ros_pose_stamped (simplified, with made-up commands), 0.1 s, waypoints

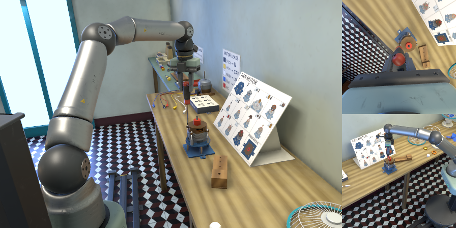R 631 -175 275, 1 0 -100, -19 -98 0, 31. Base. Camera -439 -409 610, 89 25 -38, 25 -97 -7
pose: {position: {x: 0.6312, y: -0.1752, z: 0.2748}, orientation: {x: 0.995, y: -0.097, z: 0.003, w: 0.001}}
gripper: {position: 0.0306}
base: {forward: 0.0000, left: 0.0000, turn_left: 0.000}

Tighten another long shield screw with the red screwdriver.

pose: {position: {x: 0.6309, y: -0.1745, z: 0.2773}, orientation: {x: 0.999, y: -0.043, z: 0.000, w: -0.003}}
gripper: {position: 0.0207}
base: {forward: -0.0003, left: 0.0000, turn_left: 0.000}
